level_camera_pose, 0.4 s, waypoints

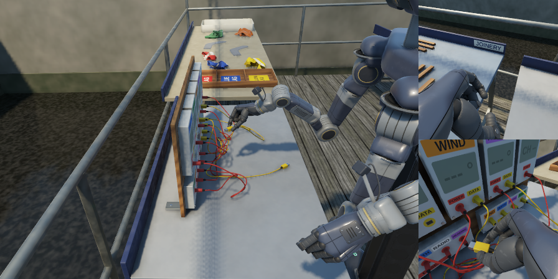R 74 607 1077, -57 75 -33, -52 -3 85, 5, tips 17 32 125, 16 58 126, 6 45 63, -10 43 56, -22 42 51. L 209 567 465, -39 79 48, 80 3 60, 15, tips 17 -26 106, 17 -68 108, 7 -44 74, -10 -40 66, -22 -39 60. Base. Camera 809, -2 53 85, 100 3 0
R518652519443575467448497585005t500500500i500500500m500500500r500500500l500500500 L552642366461579548580503560015t500500500i500500500m500500500r500500500l500500500 B500500500

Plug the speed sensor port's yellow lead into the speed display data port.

R517647506435575487476497597000t503526489i505473488m500499500l501499500
